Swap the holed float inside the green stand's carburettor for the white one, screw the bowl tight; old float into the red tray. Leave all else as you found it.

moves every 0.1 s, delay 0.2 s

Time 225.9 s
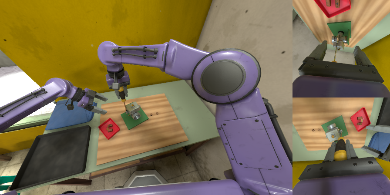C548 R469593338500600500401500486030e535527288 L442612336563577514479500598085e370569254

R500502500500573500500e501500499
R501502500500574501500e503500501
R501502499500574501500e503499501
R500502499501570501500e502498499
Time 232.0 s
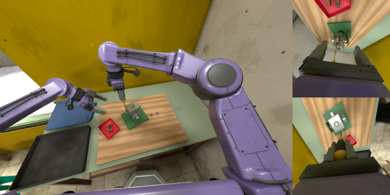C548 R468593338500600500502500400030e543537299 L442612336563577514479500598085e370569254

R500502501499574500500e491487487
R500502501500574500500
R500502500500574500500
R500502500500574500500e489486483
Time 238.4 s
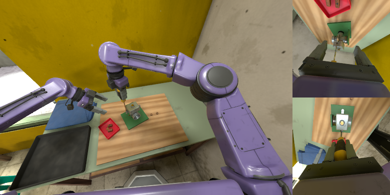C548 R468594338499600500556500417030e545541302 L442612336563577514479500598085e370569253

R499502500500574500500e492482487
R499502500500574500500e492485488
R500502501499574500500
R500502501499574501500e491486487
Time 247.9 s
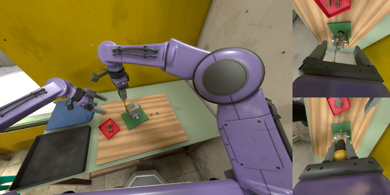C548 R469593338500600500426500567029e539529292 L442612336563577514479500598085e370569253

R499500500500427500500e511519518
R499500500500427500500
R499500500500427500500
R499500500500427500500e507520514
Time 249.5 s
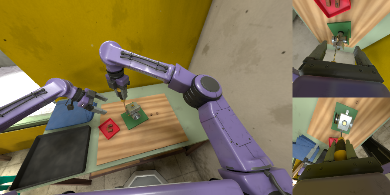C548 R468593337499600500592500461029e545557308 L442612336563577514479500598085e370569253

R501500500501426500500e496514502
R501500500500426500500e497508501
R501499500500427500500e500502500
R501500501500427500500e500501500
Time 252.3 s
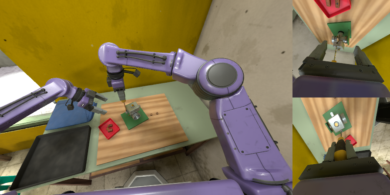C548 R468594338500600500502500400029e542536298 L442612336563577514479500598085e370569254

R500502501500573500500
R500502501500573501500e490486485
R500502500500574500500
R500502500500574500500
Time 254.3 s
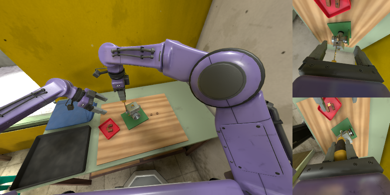C548 R469594338500600500476500597029e535526287 L442612336563577514479500598085e370569253

R499499500500427500500
R499500501500427500500e512516519
R499500500500427500500
R499500500500427500500
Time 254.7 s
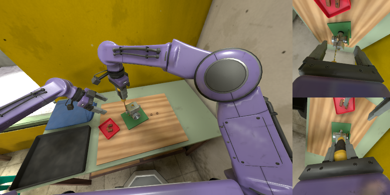C548 R469593338500600500413500549029e540530293 L442612336563577514479500598085e370568253

R499500500500426500500e509519516
R499500500500426500500
R499500499500427500500e508523516
R500500499500427500500
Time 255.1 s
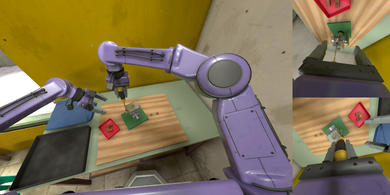C548 R468593338500600500407500463029e543537299 L442612336563577514479500598085e370569253

R500500499500427500500
R500499499500427500500e504522511
R500499499501427500500
R500500498501426500500e502525511
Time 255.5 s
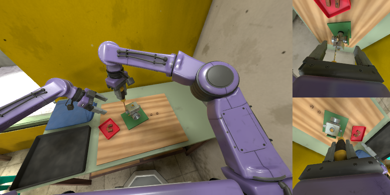C548 R468593338500600500471500404029e545544304 L442612336563577514479500598085e370569253

R500500499501426500500
R501500499500426500500e498526509
R501500499500427500500
R501500499500427500500e498525506
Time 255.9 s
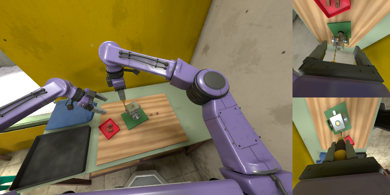C548 R468593337500600500557501418029e545552307 L442612336563577514479500598085e370568253

R501500499500427500500
R501500499501426500500e496526504
R501500500501426500500
R501500500501426500500e496516502
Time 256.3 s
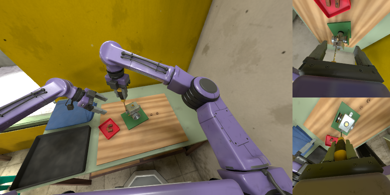C548 R469593337500600500600500493029e544561309 L442612336563577514479500598085e370569253

R501500501500427500500e500505500
R501500500500427500500e501500500
R501500500500427500500e501499500
R501500501500426500500
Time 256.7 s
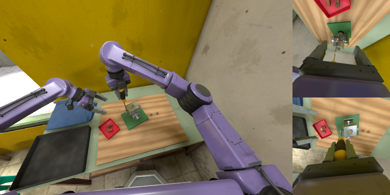C548 R469593337500600500575500566029e544565309 L442612336563577514479500598085e370569253

R500501501500430500500
R500503501500451500500
R500505500
R500504499500499500500
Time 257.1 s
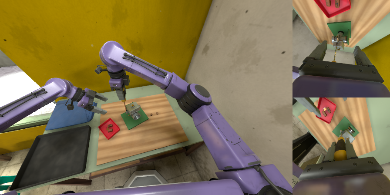C548 R469593338500600500487500599029e543568309 L442612336563577514479500598085e370569253

R500504499501509500500
R500504500500510500500
hold
hold
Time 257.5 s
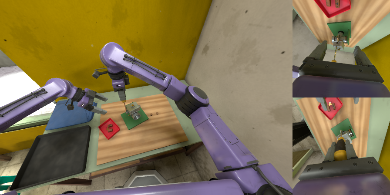C548 R469594338500600500481499598029e543568310 L442612336563577514479500598085e370569254

hold
hold
R500503500500526500500
R500503500500551500500e506485500
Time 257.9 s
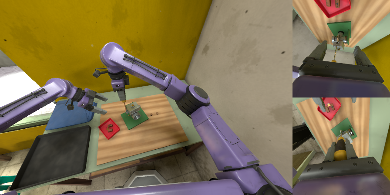C548 R469594338500600500484500599029e543568310 L442612336563577514479500598085e370569254

R500503500500570500500
R499503500499574500500
R499503500499575500500e506474496
R499503500499575500500
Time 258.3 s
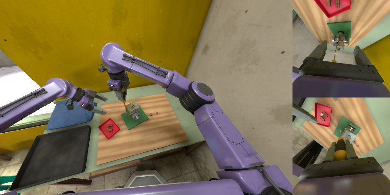C548 R469594338499600500550500587029e545561309 L442612336563577514479500598085e370569254

R499503500499575500500e502478495
R499503500499575500500
R498503500499575500500e498479493
R498503500499575500500
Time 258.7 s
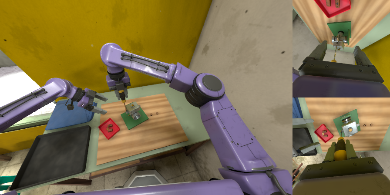C548 R469594337499600500599501515029e546552307 L442612336563577514479500598085e370569254

R498503500499575500500
R499503500499575500500e496478489
R499503501499575500500
R499503501499575500500e494482489
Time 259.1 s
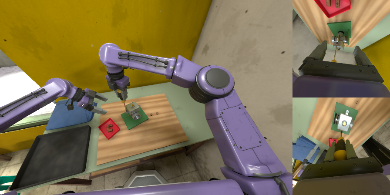C548 R468594337500600500580501441029e546546305 L442612336563577514479500598085e370569254

R499503501499575500500
R499503501500575500500
R500503501500576500500e491482485
R500500500500485500500
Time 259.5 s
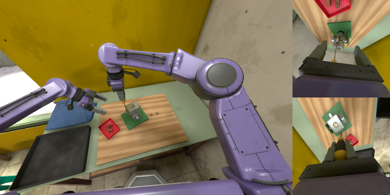C548 R468594338500600500493500400030e542537299 L442612336563577514479500598085e370569254

hold
hold
hold
hold
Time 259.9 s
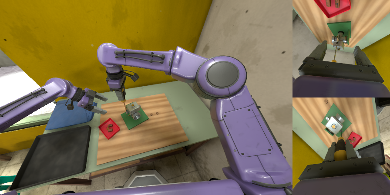C548 R468594338501600501500501400029e543536299 L442612336563577514479500598085e370568253

R500501500500518500500
R500502501500535500500
R500502501500549500500e494488491
R500502501500552500500
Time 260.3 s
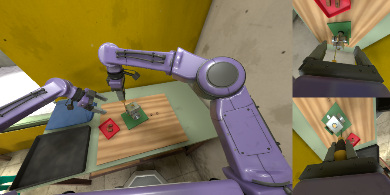C548 R468594338500600500489500401029e543536299 L442612336563577514479500598085e370569253

R500502501500554500500
R500502501500551500500
R500502501500537500500
hold
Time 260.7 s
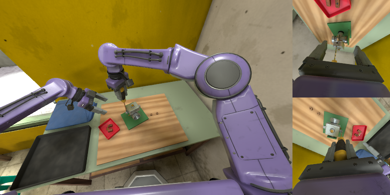C548 R468594338500600500434500425030e540532295 L442612336563577514479500598085e370569254

hold
hold
R500500501500498500500
R500496500500494500500
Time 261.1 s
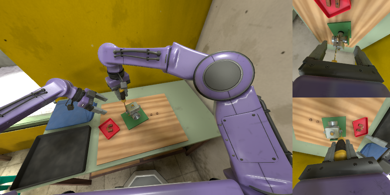C548 R468594338500600500423500436030e539531294 L442612336563577514479500598085e370569254

R500486500e503500501
R500475500
R502465499500504502500
R506462498499510504500
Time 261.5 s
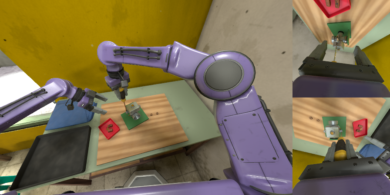C548 R469591338500600500427500432029e540531294 L442612336563577514479500598085e370569253

R513472497497514508500
R520487496495514512500 L502499500500500500470
R525499495494514515500 L510493499500501500500
R527501495493513517500 L520485499500502500500
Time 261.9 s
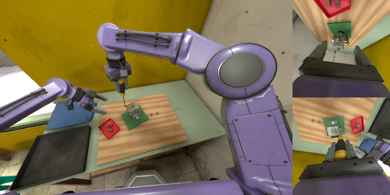C548 R472581337492600498418492443029e547526292 L442612336563577514479500598077e370569254

R527501494493513517500 L534474497500503499500
R527500494493513517500e557501499 L544466496500504499500
R527501494493513516500e556505497 L551460495500505498500
R527501495494513516500 L553459495500505498500
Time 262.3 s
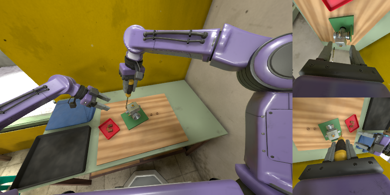C548 R481581335471595493414471458029e566523292 L452605335564576512482500598055e372565258

R527501495494513516500 L553459495500505498500
R526500495494513516500 L552459495500505498500
R526499495493513516500 L552459494500505498500e524479528
R526499496493513516500 L551460494500505498500e525480527
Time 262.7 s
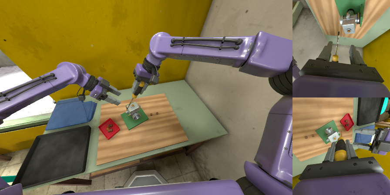C548 R490582334451587493417451475029e585526289 L470590334566575508488501599055e378558267

R524501497494513516500 L543467496500504498500e523483522
R520502497495511515500 L532475497e518487516
R513503498497508510500 L518486498500501499500
R506501498498504505500 L508493499
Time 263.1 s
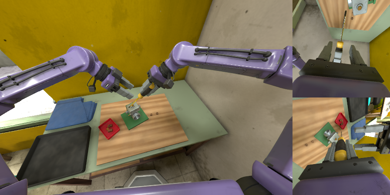C548 R498582333436577495424436490029e597530285 L485579332567574504493501600055e384552274

L501498500
hold
hold
hold
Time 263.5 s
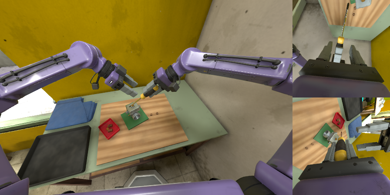C548 R501582332431572497428431495029e605534282 L488576332568573504493501600055e388551277

hold
hold
L504505500500501500500
L508510500
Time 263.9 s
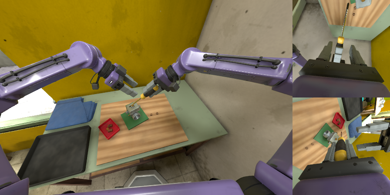C548 R501582332431572497428431495029e604534282 L488576332568573504493501600055e387551277

L516519499500502500500
L520524499
L521525499500502500500
L518521500
